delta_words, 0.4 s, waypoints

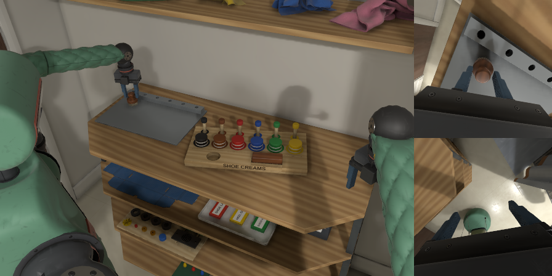R 355 693 646, 0 100 0, 55 0 -84, 110. L -399 915 1550, 1 100 0, 98 -1 -18, 45. Camera 1773, -3 61 79, 100 5 0

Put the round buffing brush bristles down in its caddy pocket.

R right 0 L right 0 close 22
